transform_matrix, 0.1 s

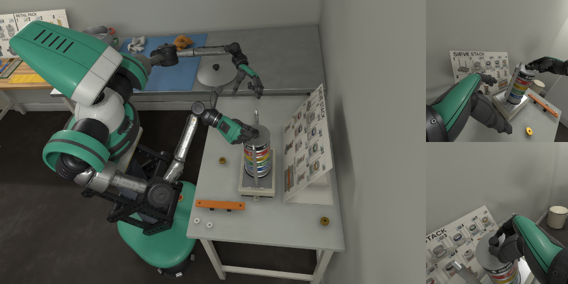R 583 55 279, 70 33 -63, 51 -85 12, 9, tips 17 30 124, 16 64 125, 7 45 63, -10 43 56, -22 42 51. L 523 302 246, -17 -78 -60, -94 32 -15, 96, tips 15 12 123, 23 -106 124, 7 -107 125, -10 -40 66, -21 -39 60. Base. Camera 691 -656 1113, -23 60 -76, 97 18 -16
right matrix: 0.497 0.507 0.704 0.583 0.403 -0.853 0.330 0.055 0.768 0.119 -0.629 0.279; gripper: 0.009; thumb: 0.017 0.030 0.124; index: 0.016 0.064 0.125; middle: 0.007 0.045 0.063; ring: -0.010 0.043 0.056; little: -0.022 0.042 0.051
left matrix: -0.310 -0.936 -0.170 0.523 -0.532 0.318 -0.785 0.302 0.788 -0.153 -0.596 0.246; gripper: 0.096; thumb: 0.015 0.012 0.123; index: 0.023 -0.106 0.124; middle: 0.007 -0.107 0.125; ring: -0.010 -0.040 0.066; little: -0.021 -0.039 0.060
base: 0.000 0.000 0.000

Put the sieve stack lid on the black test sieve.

right matrix: 0.497 0.507 0.704 0.583 0.402 -0.854 0.331 0.055 0.769 0.119 -0.629 0.281; gripper: 0.000; thumb: 0.017 0.029 0.124; index: 0.016 0.065 0.125; ring: -0.011 0.042 0.056; little: -0.021 0.041 0.051
left matrix: -0.310 -0.936 -0.170 0.523 -0.532 0.318 -0.785 0.303 0.788 -0.153 -0.596 0.246
